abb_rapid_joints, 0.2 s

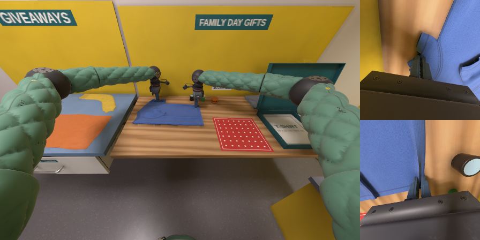R joints 91 32 -98 85 91 -82 -36, 886 -117 14, 0 0 -100, 100 0 0, 7. L joints 95 30 -105 74 97 -78 -47, 955 170 15, 1 0 -100, -100 0 -1, 4. Torso joints 537. Base. Head 0 40. Camera 149 0 505, 76 0 -65, 0 -100 0
T_ROB_R: MoveAbsJ [91.4,31.5,-98.1,85.4,91.1,-82.3,-36.2], vmax, fine, tool0;
T_ROB_R: g_MoveTo 7.2;
T_ROB_L: MoveAbsJ [95.2,29.5,-105.1,73.7,97.4,-78.5,-47.0], vmax, fine, tool0;
T_ROB_L: g_MoveTo 4.1;
Set_torso [537.2];
Set_base [0.0,0.0,0.0];
Set_head [-0.1,40.1];

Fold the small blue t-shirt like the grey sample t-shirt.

T_ROB_R: MoveAbsJ [91.8,32.7,-98.3,88.4,87.9,-80.2,-33.9], vmax, fine, tool0;
T_ROB_R: g_MoveTo 8.1;
T_ROB_L: MoveAbsJ [96.4,31.2,-105.0,77.5,94.9,-76.6,-44.4], vmax, fine, tool0;
T_ROB_L: g_MoveTo 5.6;
Set_base [0.0,0.2,0.0];
